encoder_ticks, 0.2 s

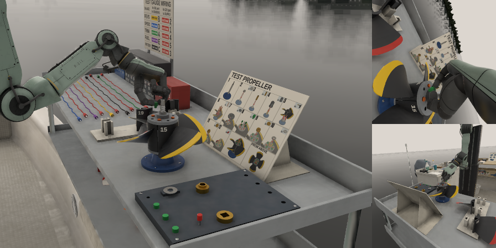R joints -17 2 118 -33 -83 -2, 569 12 1078, 7 -50 -86, 100 4 6, 3, tips 22 39 128, 24 69 131, 8 54 76, -13 51 67. Torso joints 832. Base. Camera 69 -1185 1466, 43 84 -33, 89 -45 1
1859,2067,3395,1667,1108,2021,3,22,39,128,24,69,131,8,54,76,-13,51,67,832,0,0,2048

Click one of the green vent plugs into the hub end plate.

1863,2067,3366,1664,1133,2040,0,23,43,126,26,64,128,8,53,77,-13,52,67,832,0,0,2048
